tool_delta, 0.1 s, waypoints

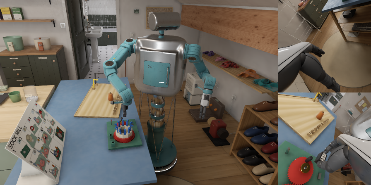R -87 694 1048, -2 100 1, -1 -1 100, 12, tips 15 29 124, 15 68 125, 6 44 63. L 456 705 1093, 2 99 15, 29 -14 94, 96, tips 15 12 123, 21 -106 124, 4 -106 125. Base. Camera 794, 1 45 89, 100 -1 0

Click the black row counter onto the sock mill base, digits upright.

R445481542501500478488t505538482i507461481m500500500 L500500500500500500500 B500500500
